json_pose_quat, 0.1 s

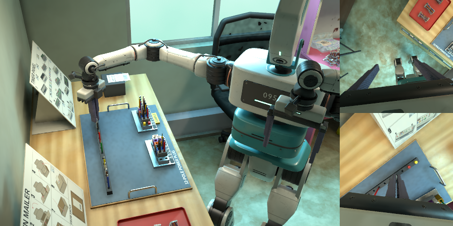R 304 -685 85, 0 0 -100, -100 -2 0, 5. L 350 130 314, 0 0 -100, 0 -100 0, 128. Base. Camera 1253 233 1035, -71 -40 -58, -51 86 2
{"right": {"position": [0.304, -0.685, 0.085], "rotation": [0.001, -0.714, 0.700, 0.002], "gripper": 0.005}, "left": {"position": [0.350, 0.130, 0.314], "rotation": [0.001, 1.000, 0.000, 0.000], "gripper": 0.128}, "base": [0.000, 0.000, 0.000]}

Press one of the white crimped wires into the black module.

{"right": {"position": [0.304, -0.685, 0.086], "gripper": 0.000}}
